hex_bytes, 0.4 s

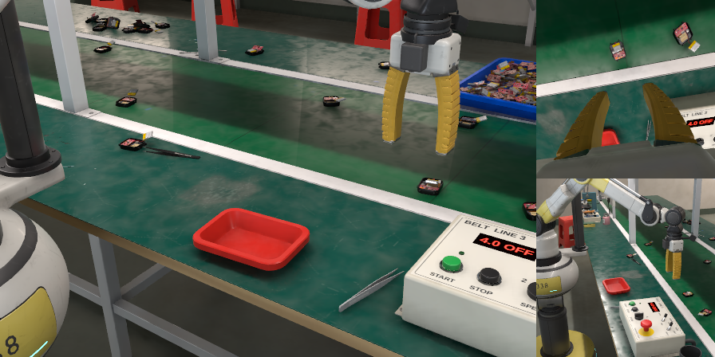R 209 406 892, -1 100 -1, 81 0 -58, 65. Camera 1282, -2 46 89, 100 4 0

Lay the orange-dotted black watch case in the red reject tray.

B2E7C09F38017F96036B5
